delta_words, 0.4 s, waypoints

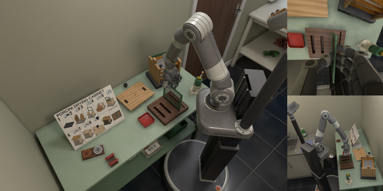R 180 1121 1015, 11 99 8, 77 -13 62, 0, tips 0 -13 175, 30 9 177, 0 9 178, -30 9 178. Base. Camera 1357, -1 77 64, 100 1 0

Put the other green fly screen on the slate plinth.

R left 1 up 131 away 21 tipnear 1 ccw 25 tipleft 4 open 1t500534479i500481491m500480491r500482491 B500500500
